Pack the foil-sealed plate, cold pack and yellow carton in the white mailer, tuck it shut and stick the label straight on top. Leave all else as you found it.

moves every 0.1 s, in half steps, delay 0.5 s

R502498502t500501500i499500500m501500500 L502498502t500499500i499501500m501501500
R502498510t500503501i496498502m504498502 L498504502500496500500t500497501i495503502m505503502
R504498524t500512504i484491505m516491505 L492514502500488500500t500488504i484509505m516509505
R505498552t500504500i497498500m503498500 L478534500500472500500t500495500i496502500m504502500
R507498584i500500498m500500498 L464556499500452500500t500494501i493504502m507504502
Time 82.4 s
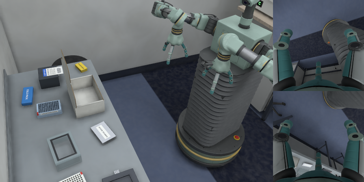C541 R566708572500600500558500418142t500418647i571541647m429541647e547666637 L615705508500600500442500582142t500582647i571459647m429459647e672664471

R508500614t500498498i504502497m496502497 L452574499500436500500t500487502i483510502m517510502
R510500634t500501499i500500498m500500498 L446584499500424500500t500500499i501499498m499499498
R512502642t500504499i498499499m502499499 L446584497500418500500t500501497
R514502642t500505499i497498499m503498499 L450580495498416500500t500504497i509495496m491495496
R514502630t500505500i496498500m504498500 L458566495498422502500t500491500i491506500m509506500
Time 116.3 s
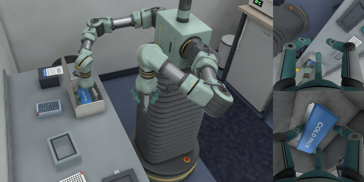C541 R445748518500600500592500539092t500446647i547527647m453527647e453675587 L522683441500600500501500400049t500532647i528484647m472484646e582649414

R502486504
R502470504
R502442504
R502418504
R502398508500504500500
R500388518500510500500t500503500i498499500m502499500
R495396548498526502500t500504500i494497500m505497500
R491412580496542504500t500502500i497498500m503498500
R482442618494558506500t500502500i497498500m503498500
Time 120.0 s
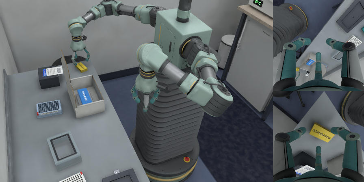C541 R420741597500600500563500422076t500454647i540523646m460523646e465672651 L522683441500600500501500400049t500532647i528484647m472484646e582649414

R498556498500498500500
R500552500
R500538500
R502520500500500500500
hold
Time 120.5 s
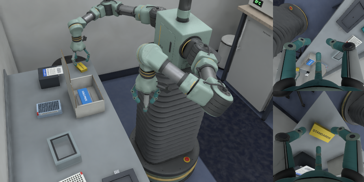C541 R420742597500600500563500422076t500454647i540523646m460523646e465673651 L522683441500600500501500400049t500532647i528484647m472484646e582649414

hold
Rt500504500i496498500m503498500
Rt500512500i490494500m510494500
Rt500512500i490494500m510494500
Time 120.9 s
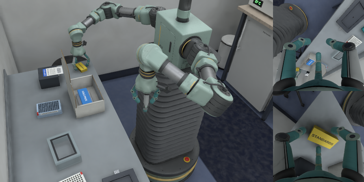C541 R419751597500600500564500423076t500454647i540523646m460523646e465677649 L522683441500600500501500400049t500532647i528484647m472484646e582649414

Rt500512500i490494500m510494500
Rt500502500i498499500m502499500
Rt500505499i494496499m506496499
Rt500507498i491495497m509495497
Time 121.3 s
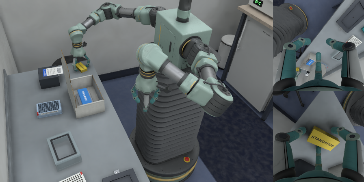C541 R419752597500600500564500423073t500455647i539522646m461522646e465678649 L522683441500600500501500400049t500532647i528484647m472484646e582649414

Rt500507498
Rt500507498i491495497
hold
Rm508496498
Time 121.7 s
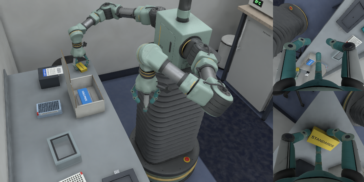C541 R419752597500600500564500423049t500468646i529516646m472516646e465678649 L522683441500600500501500400049t500532647i528484647m472484646e582649414

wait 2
R502486502
R502472500
R504446492500502500500
R508424476500504500500
R519406448500508500500
R529398416500512500500
R542404387500516500500
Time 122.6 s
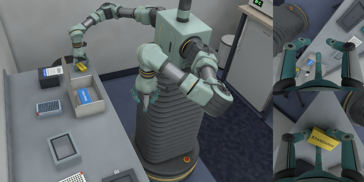C541 R419751597500600500564500423049t500468646i528516646m472516646e465677649 L522683441500600500501500400049t500532647i528484647m472484646e582649414

R548416367500518500500
R552434353500518500500
R554448345500516500500
R554464341500516500500
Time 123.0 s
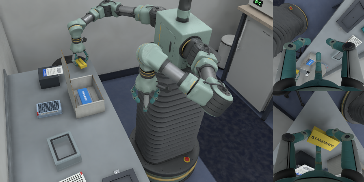C541 R421738590500600500561500421049t500468646i528516646m472516646e463671647 L522683441500600500501500400049t500532647i528484647m472484646e582649414

R554476339500516500500
R552490339500516500500
R550500343500514500500
R542510357500512500500
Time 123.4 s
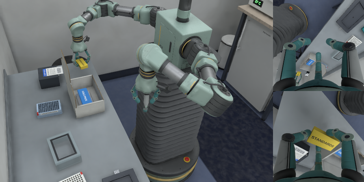C541 R429726567500600500553500415049t500468646i528516646m472516646e456668633 L522683441500600500501500400049t500532647i528484647m472484646e582649414

R536514374498512500500
R525512406
R517508438498506500500
R508504470
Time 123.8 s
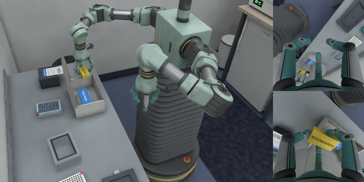C541 R438724541500600501545501411049t500468646i528516646m472516646e451668610 L522683441500600500501500400049t500532647i528484647m472484646e582649414

R506500490
hold
hold
hold
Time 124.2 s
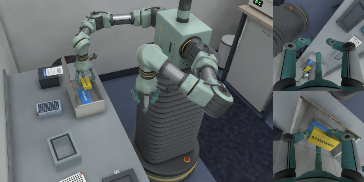C541 R442726523500600500540500408049t500468646i528516646m472516646e452670593 L522683441500600500501500400049t500532647i528484647m472484646e582649414

hold
hold
R500498504
R500498506
hold
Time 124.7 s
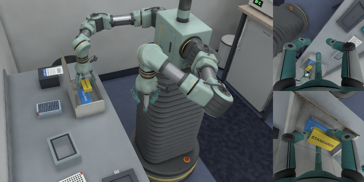C541 R443727521500600500540500408049t500468646i528516646m472516646e452670591 L522683441500600500501500400049t500532647i528484647m472484646e582649414

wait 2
R498506502
R492518500
R486540498
R484556498i491496498
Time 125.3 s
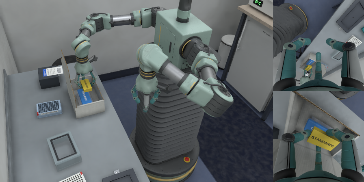C541 R443727522500600500540500408049t500468646i528516646m472516646e452670592 L522683441500600500501500400049t500532647i528484647m472484646e582649414

R486564498
R492562500
R496546502
R500530502t500504499i494497498m507497498
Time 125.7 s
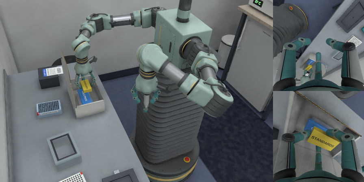C541 R442728521500600500539500408049t500468646i528516646m472516646e452671591 L522683441500600500501500400049t500532647i528484647m472484646e582649414

Rt500501500i498499500m502499500
Rt500499500i501500500m499500500
Rt500498500i502501500m498501500
Rt500497500i503502500m497502500
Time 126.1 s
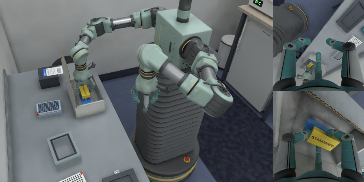C541 R440739521500600500540500408049t500469646i528517646m472516646e453677590 L522683441500600500501500400049t500532647i528484647m472484646e582649414

R502498504t500496500i503502500m497502500
Rt500493500i505503500m495503500
hold
hold
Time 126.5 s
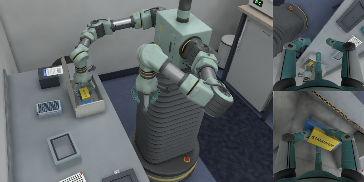C541 R440742521500600500540500408051t500467646i529517647m470517647e453680590 L522683441500600500501500400049t500532647i528484647m472484646e582649414

hold
hold
hold
R502486502 L502502516508510506500t500498500i497502499m502501500
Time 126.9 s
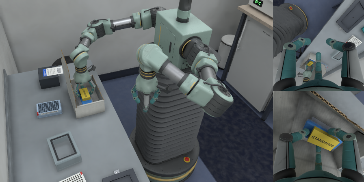C541 R440742521500600500540500408063t500461646i534520647m466520647e453680590 L522683441500600500501500400049t500532647i528484647m472484646e582649414

R502470502 L504506532518522514500t500495499i493504498m506504499
R504440504 L505510566536540528500t500499500i499501500m501500500
R510416508500498500500t500503500i498498500m502499500 L509506598551554541500t500496499i495503499m505503499
R520396520500486500500i495497499m505498499 L508492624567558553500t500499501i500500501m500500501
R526390534500470500500i497498500m503499500 L508470638577550559500t500497499i496502499m504503499
R521390552500446500500t500502500i497499500m503499500 L504440638583536563500t500500501i501499501m499500501
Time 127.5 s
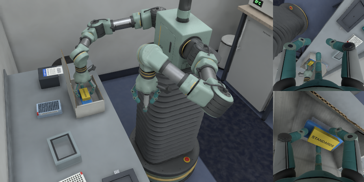C541 R440741521500600500540500408066t500459646i535521647m465520647e453680590 L522684442499600502498502400047t500532647i527484646m473484646e582649414

R511396566500426500500t500506499i494497499m506496499 L500414630587522561500
R491402576500412500500t500505500i496498500m504497500 L490390610589508561500
R475408576500408500500t500504500i496498500m504497500 L483372584589494559500
R459414571500406502500t500504501i497498501m503498501 L469362546587478555500
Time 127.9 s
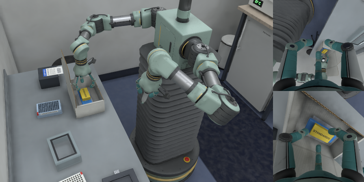C541 R442726523500600500545500411059t500462647i532518646m468519646e452669593 L522684460479590538463529412039t500528646i523487646m477486646e593660413

R449422567500404502500t500501500i499499500m501499500 L458358509585464551500
R439430561500404504500t500505499i494496498m506497498 L446368469579452543500
R435440555502404506500t500501500i499499500m501499500 L437384437572442535500
R433450549502402506500t500504499i495497499m505497499 L429408407562436525500
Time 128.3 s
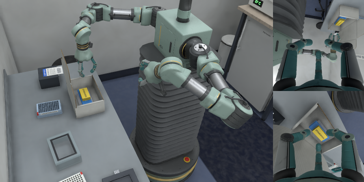C541 R441710534499600500579500439049t500467646i528516646m472516646e451656604 L520668481459551575442549435040t500528647i524486647m476486647e606663415

R431458543502402506500t500501501i500500501m500500501 L426434385554432515500
R434468535500402506500t500502500i498499500m502499500 L426466371544432503500
R438476527500408508500t500499501i501501501m499501501 L430490369534434494500
R452484519500426506500t500499500 L447506397524448490500
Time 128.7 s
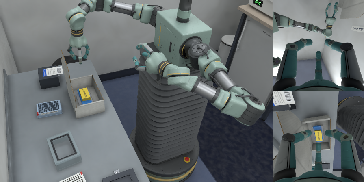C541 R432698543498600499599502488040t500471646i524514646m476514645e453645612 L512645479434502575440560446040t500528647i524486647m476486647e617661417

R468492512500448504500t500499500 L465510430514464490500
R482496506500464504500 L479512456508478492500
R486498504500474504500t500501500 L484512466504484492500
R488498504500476502500e498504490 L486512470504486492500e488506496
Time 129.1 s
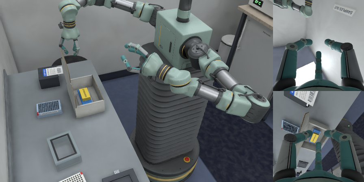C541 R421693549495600498591505540038t500472646i523513646m477513646e455640614 L499636458412482544457571444040t500528647i524486647m476486647e619660418

R488498504500478502500 L486510472504486492500
R488500504500476502500 L486514472504486492500
R486498504500476502500 L486514470504484492500
R480502502500458502500 L475530450504478484500
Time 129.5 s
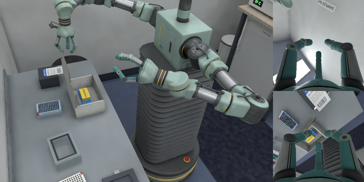C541 R416692550494600496579507561040t500471647i524514647m476514647e455639613 L494638448406483528469577444040t500528647i524486647m476486647e618661418

R470510498500436504500 L463554425504468472500
R464518491500420504500 L451582409503464460500e448532487
R464524487500414504500 L447602405501464450500e434540485
R472526486500426504500 L445618417497472442500
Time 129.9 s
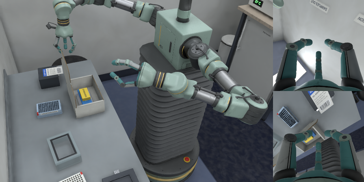C541 R414692550494600496569508572039t500472647i524514647m476514647e455639613 L491641442403487519479579443040t500528647i524486647m476486647e617662418

R482520488500444504500 L447628431493482434500
R490512494500466504500 L447634455489496430500
L446638479487508426500
L440634509487526424500
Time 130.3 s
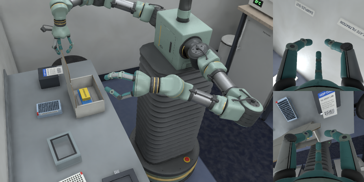C541 R408694549494600493536508593039t500472647i524514647m476514647e454640609 L484653427400505501504582443040t500528647i524486647m476486647e611665416

L434628535487542426500
L427612567489560432500
L425594591493572442500
L422570613497580458500
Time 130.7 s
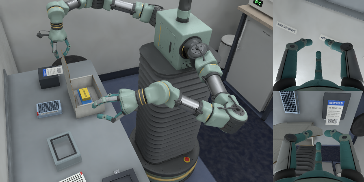C541 R406697547494600492512508599039t500472647i524514647m476514647e454642607 L475676417409541494537572441040t500528647i524486647m476486647e596671413

L420548627500584472500
L420528635506582486500
L422512635510578498500
L432502623510568504500
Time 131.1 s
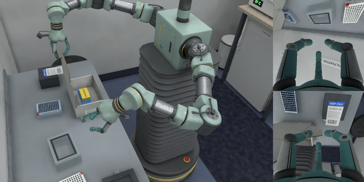C541 R406698547494600492511508599039t500472647i524514647m476514647e454642607 L464697425433573513542552425040t500528647i524486647m476486647e571675414

L443496605510556510500
L459492579508540510500
L473492554508528510500
L488494530
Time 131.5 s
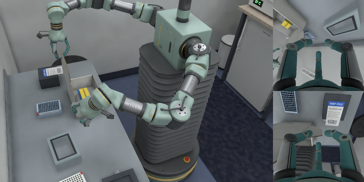C541 R406698547494600492511509599039t500472647i524514647m476514647e454642607 L453703443453580538515550414040t500528647i524486647m476486647e552676420

hold
hold
hold
hold
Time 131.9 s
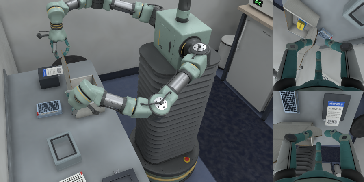C541 R405698547494599492511509599039t500472647i524514647m476514647e454642607 L443703461465575556484554418040t500528647i524486647m476486647e532677432

hold
hold
R506498500
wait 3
R504508500t500502500i498499500m502499500 L502504508t500497500i498502500m502501500
R504518500t500505499i494496498m506497498 L500512514t500494498i494504498m506503498
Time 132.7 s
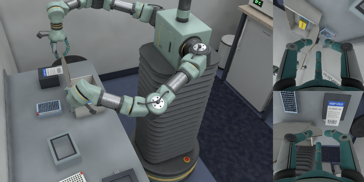C541 R406698547494599492511509599039t500472647i524514647m476514647e454642607 L442703463466574558481555419040t500528647i524486647m476486647e531678433

R506536498t500503500i497498500m503498500 L496526526t500496500i497502500m503502500
R506548498t500505499i494496498m506496498 L492534532t500494498i494504497m507504497
R506554498t500512495i485491493m515491493 L493536536t500488495i485508493m515509493
R506552498t500501500i499499500m501499500 L496530532t500499500i499501500m501501500
R506538500t500508497i490494495m510494495 L498520524t500493497i490505496m509505496
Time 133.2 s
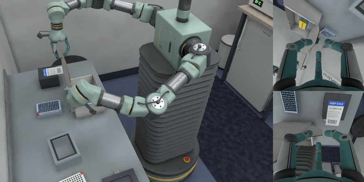C541 R406698547494599492511509599037t500473647i523513647m477513647e454642607 L442703463466574558481555419038t500527647i523487647m477487647e531678433

R508526500t500514494i484491490m516491490 Lt500504503i506497504m494496504
R506512502t500517491i480489487m520489487 L502502506t500496499i495503498m505503498
Rt500492504i510507506m490506506 Lt500505503i506497504m494496504
Rt500487506i514511508m487508507 Li505497503
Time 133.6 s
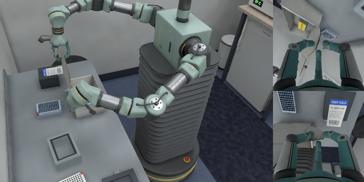C541 R406706546494600492511509599015t500483644i512507643m488507643e453647608 L441709468466574558481555419015t500517643i513493643m487493643e530682434

Ri508507508m489507507 Lt500500502i502499503m498499503
R502500500t500496502i500501502m496503502 Lt500496501i498501501m502501501
Ri495497500 Lt500495500i496502500m504502500
Ri493496499 Lt500495500i495503500m505503500
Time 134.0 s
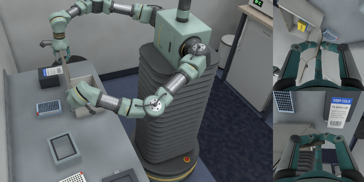C541 R407710546494599492511509599001t500490641i507501640m492504640e452649608 L440711470466574558481555419016t500517645i513493644m487492644e530683435

Rm501499500 Lt500495500i495503500m504503500
Ri495497500 Lt500495500i495503500m504503500
Ri495497500 Lt500495500i495503500m505503500
Ri495497500 Lt500494500i499500500m505502500
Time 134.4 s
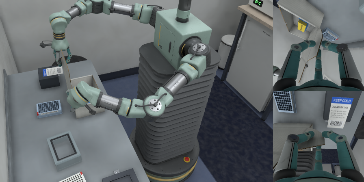C541 R407711546494600492511509599025t500478647i515509647m482511647e452649608 L440711470466574558481555419017t500517647i514492647m485492647e530683435

Rt500501499i496498499m501499499 Lt500494500m505503500
Rt500511495i487493491m513492493 Lt500494497i492505495m507503496
Rt500520490i477487481m525486484 Lt500486491i479513486m518510487
Rt500525486i472484473m530483477 Lt500478483i469519475m527516475
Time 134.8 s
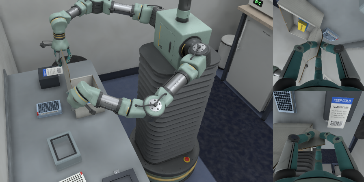C541 R407711546494599492511509599019t500479647i510505647m483510647e452649608 L440711470466574558481555419007t500511647i510494647m490495647e530683435

Rt500516491i478489480m523488483 Lt500476482i467519471m529517472
Rt500508496i485494489m515492491 Lm529516474
Rt500514491i477489479m523488483 Li468518472
Rt500516490i476488478m524487482
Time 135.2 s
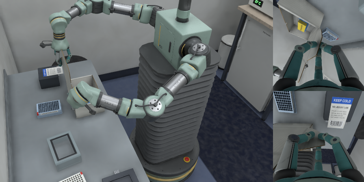C541 R407711546494599492511509599005t500485644i502501644m488507644e452649608 L440711470466574558481555419002t500508647i510494647m493496647e530683435

hold
hold
hold
hold
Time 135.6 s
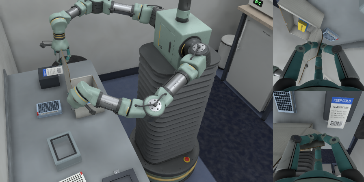C541 R407711546494600492511509599000t500489642i502499643m490504643e452649608 L440711470466574558481555419000t500506645i508495646m495498645e530683435

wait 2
R506494502500506498500 L506498502500496500500
R510494502500512496500 L510498504500490498500
R514494504500524494500 L516498508502480496500
R520496506502536492500 L522496512504470496500
R526498508502548490500 L528498516504462494500
R532498506502556488500t500517490i474488477m524487481 L532498520506456494500
R536498505500562486500 L532498524508450494500
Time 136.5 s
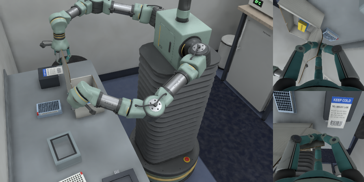C541 R407711546495600492514508599000t500489643i502499643m491504643e452649608 L441711470465574557483555418000t500506645i508495646m495498645e531684434

R538498503498566484500 L532498528510446494500
R540498499494568484500 L530498534512444496500
R540498497492570484500 L527498538512442496500
R540500493490570486500 L523500540512442498500
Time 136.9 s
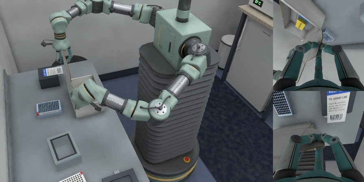C541 R410711547497600494533507594000t500489643i502499643m491505643e452649609 L443711471458574552497557418000t500507645i508496646m495498645e535685431

R540500489490570486500 L521502542512442500500
R538502487488570488500t500512493i479491484m518488487 L519504542514444502500
R538502485486570490500t500505497i486496491m512493493 L517508544514444504500t500477484
R538504483484570496500t500499500i494501497m504497498 L513508546514444506500
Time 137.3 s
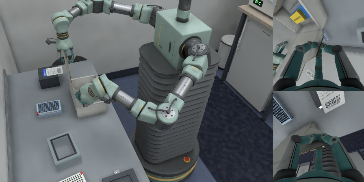C541 R415711548503600493565504576000t500490643i503499643m492506643e452650611 L448711475446573541523560424000t500507645i508496646m495498645e543686427

R538506481484570500500t500494502i500505501m498500501 L511510546512442510500
R536508481484570506500 L509512548512442514500
R536510479484568508500m499499500 L507514548510442516500
R534512478484566510500t500508496i488496493m511493493 L505514546510444520500
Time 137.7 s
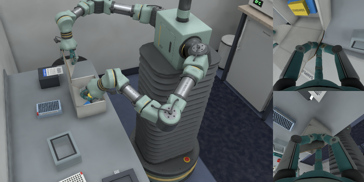C541 R422711546505599484591502541001t500489643i503499644m491506644e453654618 L451712481433570525548566442000t500507645i508495646m494499645e545687426

R532512480484560512500t500518490i477489482m522486484 L503516544508448522500
R530516486482548518500t500521487i472487475m527484478 L507520538504458526500
R528520494482534526500t500515491i475490480m523487482 L514524530498472530500
R528526502482516532500t500508496i482495488m516492490 L520530520492486534500e518566528
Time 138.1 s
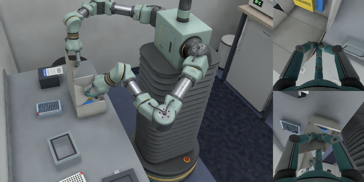C541 R427712543495597475600505502008t500483645i505501645m489507645e454659624 L453713487424564505559572463000t500506645i509495647m494499645e540693431

R528528510484502536500 L524532512486500536500e538552505
R524530514487490536500t500516490i473489477m525487480 L526534506484510534500e546530485
R520528516492484534500t500517490 L524532502480516530500
R514524514496482530500 L520528498480520524500
